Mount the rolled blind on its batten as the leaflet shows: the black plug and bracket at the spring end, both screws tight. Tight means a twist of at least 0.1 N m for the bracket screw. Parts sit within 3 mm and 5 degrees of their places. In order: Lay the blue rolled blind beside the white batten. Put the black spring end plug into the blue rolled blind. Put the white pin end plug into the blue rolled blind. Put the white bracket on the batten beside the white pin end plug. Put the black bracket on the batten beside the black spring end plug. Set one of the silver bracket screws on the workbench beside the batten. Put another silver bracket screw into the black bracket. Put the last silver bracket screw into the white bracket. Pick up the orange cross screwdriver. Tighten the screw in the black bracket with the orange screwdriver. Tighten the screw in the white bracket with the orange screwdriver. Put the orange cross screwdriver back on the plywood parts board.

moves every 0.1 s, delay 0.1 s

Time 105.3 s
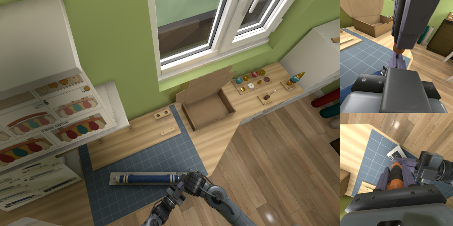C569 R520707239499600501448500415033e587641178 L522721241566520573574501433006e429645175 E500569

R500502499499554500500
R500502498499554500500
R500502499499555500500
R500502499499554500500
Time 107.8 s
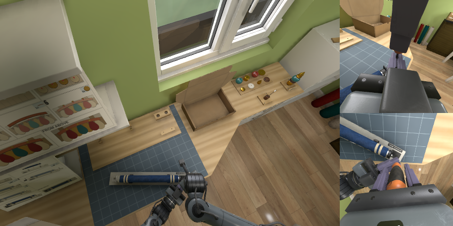C569 R520708239500600500573500568044e586645194 L522722241565521573574501433005e430645175 E500569

R500500499500446500500
R500499500500446500500
R500499501500446500500
R500500500500446501500
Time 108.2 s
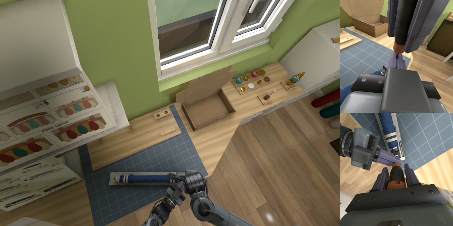C569 R520708239500600500487500599044e589643189 L522722241565521573574501433005e430645175 E500569

R500500500500446501500
R499500499500447500500
R500500500500447500500
R500500500500446500500
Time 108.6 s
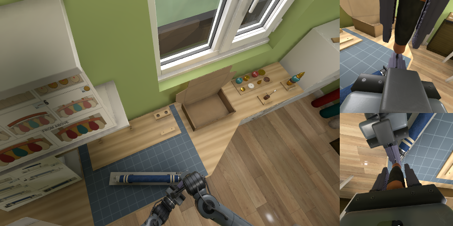C569 R520708239500600500424500566044e590642185 L522722241565521573574501433005e430645175 E500569

R500500500500446501500
R500500500500446500500
R500500499500446500500
R500499501500446500500
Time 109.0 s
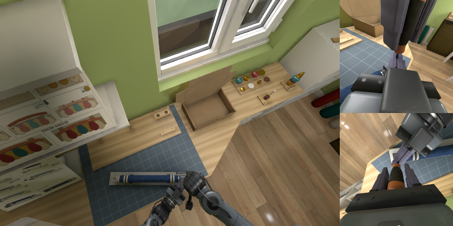C569 R520708239500600500401500487044e589641182 L522722241565520573574501433005e430645176 E500569

R500500500499446500500
R500500500500446500500
R500500499500446500500
R500500500500446500500
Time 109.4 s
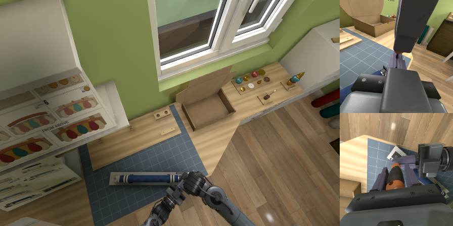C569 R520708239500600500452500412044e587641179 L522722241565521573574501433005e430645175 E500569

R500500500500446500500
R500500500500446500500
R500500501500446500500
R500500500500447500500
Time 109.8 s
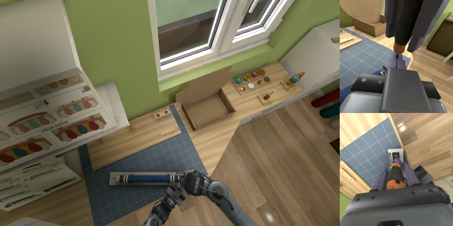C569 R520708239500600500533500406044e583643178 L522722241565521573574501433005e430645175 E500569

R500499500500447500500
R500500500500446500500
R499500500500446500500
R500500500500446500500
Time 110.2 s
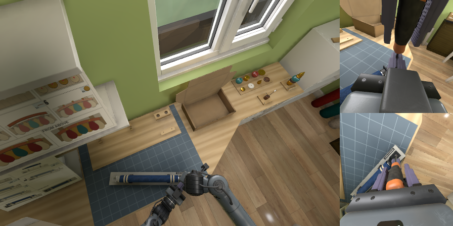C569 R520708239500600500592501461044e577644179 L522722241565521573574501433005e430645175 E500569

R500500500500450500500
R500500500500469500500
hold
hold
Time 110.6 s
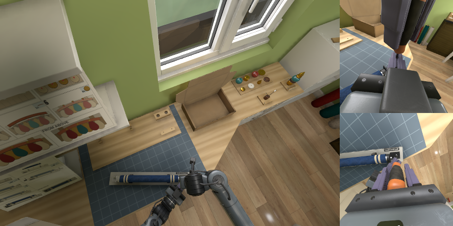C569 R520708239499600500600501509044e573645179 L522722241565521573574501433005e430645175 E500569

R500500500499500499483
hold
R499500500500501500500
hold
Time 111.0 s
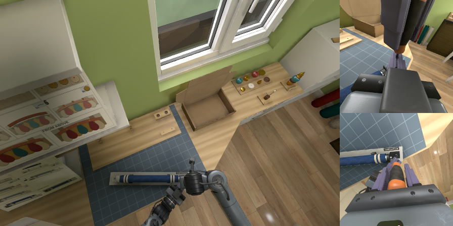C569 R520708239500600500600500509044e571645179 L522722241565521573574501433005e430645175 E500569

hold
hold
R500500500500504500500
R500501500500523500500
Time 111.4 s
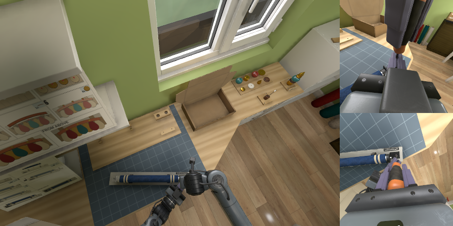C569 R520708239500600500600500506032e572645179 L522722241565521573574501433005e430645175 E500569

R500501500500543500493
R500501500500553500504 L500500500
R500502500500555500500
R501502500500554500500
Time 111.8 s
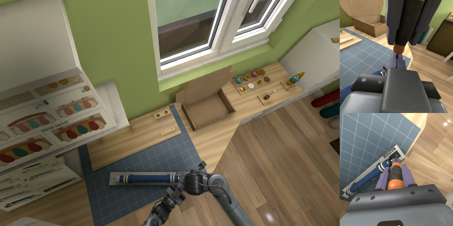C569 R520708239500600500584500445032e577644178 L522722241566521573574500433006e430645176 E500569

R501502499500554500500
R501502500500555500500
R501502499499555499500
R500502499499555499500
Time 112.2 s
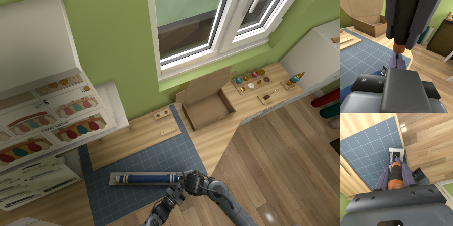C569 R520708239499600500516501401032e583642179 L522722241566520573574501433006e430645176 E500569

R500502499499554499500
R501502499499554500500
R501502498500555500500
R501502499499555500500
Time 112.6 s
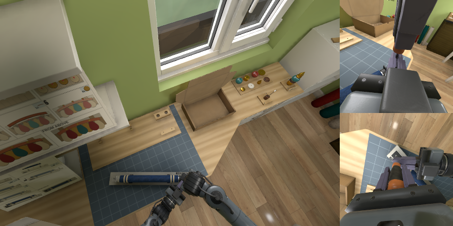C569 R520708239499600501429500429032e587641179 L522722241566521573574501433006e430645175 E500569

R500502499499554500500 L500501500
R500502499499555500500
R500502499499554500500
R500502499499555500500
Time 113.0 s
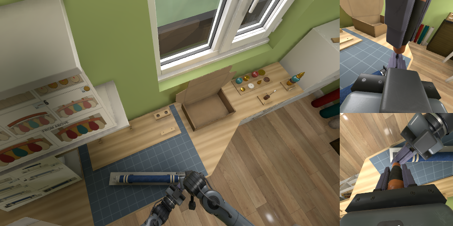C569 R520708239500600500400500505032e589641182 L522722241566520573574500433006e430645176 E500569

R500502499499555500500
R500502499500554500500
R500502499500554500500
R501502499499555500500
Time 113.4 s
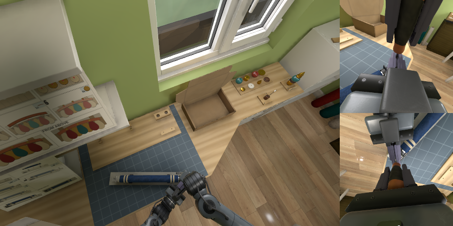C569 R520708239500600501429499570032e590642185 L522722241565521573574500433006e430645176 E500569

R500502499499555500500
R500502499499554500500
R500502499500554500500
R500502499499555500500
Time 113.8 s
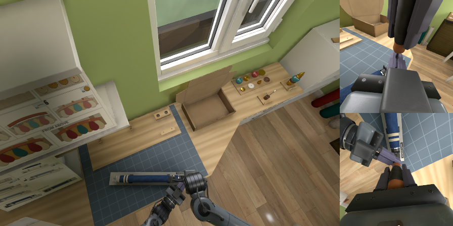C569 R520708239499600500505500600032e588643189 L522722241565521573574500433006e430645176 E500569

R500502499499555500500
R500502499500555499500e496503513
R500502499499551500512
R500502499499533500500
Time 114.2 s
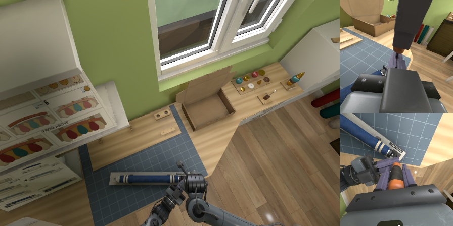C569 R520708239499600500578500563032e587645194 L522722241565521573574500433006e430645176 E500569

R500502499500513499500e501501503
R500502499500504499500 L499500500
hold
hold
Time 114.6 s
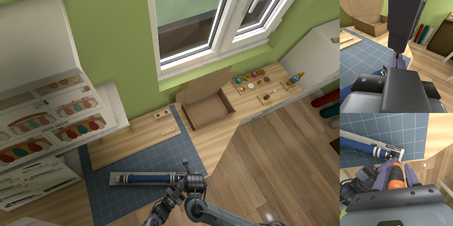C569 R520709239500600500589500545044e586645195 L521722241566520573574501433006e430645176 E500569

hold
L500500500
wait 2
R500500500500477500500
R500500500500454500500
R500500500500447500500
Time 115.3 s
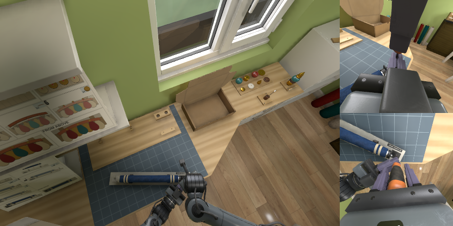C569 R520709239500600500576500565044e586645194 L521722241566520573574500433005e430645176 E500569

R500500500500447501500
R500500500500447501500
R499499499500447500500
R500499501500447500500
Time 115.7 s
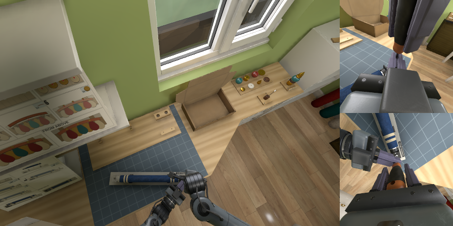C569 R520709239500600500493500600044e589643188 L521722241565520573574501433006e430645176 E500569

R500500501500447500500
R500500499500447500500
R500500500500447500500
R500500500500447501500
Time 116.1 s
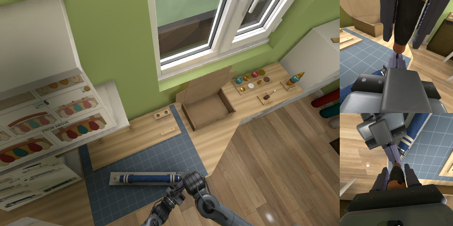C569 R520709239500600500429500570044e590642185 L521722241565521573574501433006e430645176 E500569

R500500500500447501500
R500500499500448500500
R499500500500447500500
R500500501500447500500
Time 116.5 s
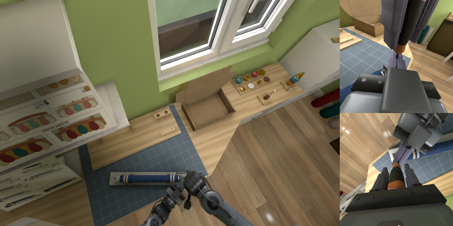C569 R520709239500600500400500496044e589641181 L521722241565521573574501433005e430645176 E500569

R500500500500447500500
R500500500500447500500
R500500500500448500500
R500500500500447500500
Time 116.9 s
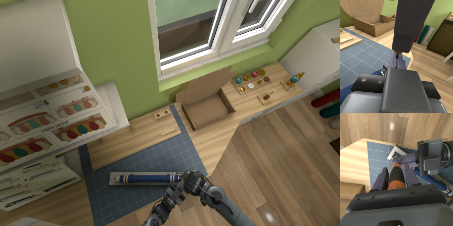C569 R520709239500600500443500418044e587641179 L521722241565521573574501433005e430645176 E500569

R500500500500447500500
R500500500500447500500
R500499500500447500500
R500499500500447500500
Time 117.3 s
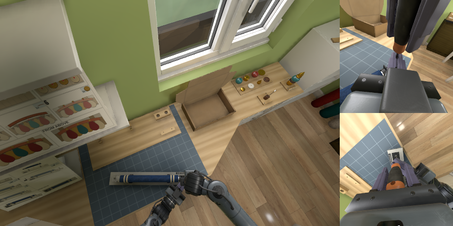C569 R520709239499600500512500401044e584642179 L521722241565521573574501433005e430645176 E500569

R499500500500447500500
R500500500500447499500
R500500501500447499500
R500500500500448500500
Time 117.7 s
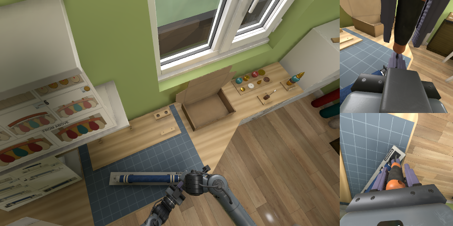C569 R520708239500600500587500450044e578644180 L521722241565521573574501433005e430645176 E500569

R500500500500452500500
R500500500499470500500
R500500500499490500500
R500501499500499500500
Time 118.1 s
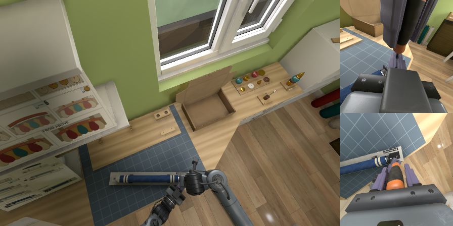C569 R520708239500600500600500495044e573645180 L521722241565521573574501433006e430645176 E500569

R500500500500500500485
hold
R499500500500501500500
hold
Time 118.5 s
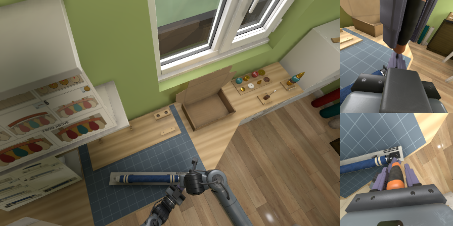C569 R520708239500600500600500495040e572645179 L521722241565520573574501433006e430645176 E500569

R501500500
hold
R500500500500504500500
R500501500500523500500
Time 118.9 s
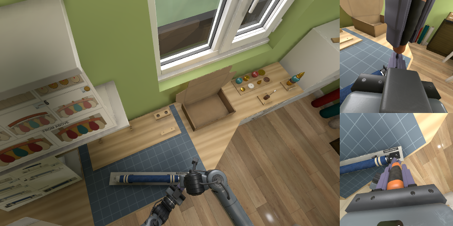C569 R520708239500600500600500492031e573645180 L522722241566521573574501433006e430645176 E500569

R500501500500543500500
R501501499500552500500
R501502499500554500500
R500502499499554499500
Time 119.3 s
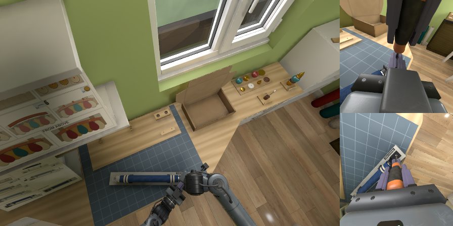C569 R520708239499600501576501435031e578644180 L521722241566520573574501433006e430645176 E500569

R500502499499554499500
R500502499500554500500
R501502499500554500500
R500502499499554500500
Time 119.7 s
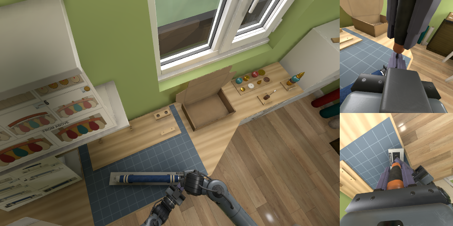C569 R520709239500600501503501400031e584642179 L522722241566521573574501433006e430645176 E500569

R500502499499553500500
R500502499500554500500
R500502499500554500500
R501501500499554500500
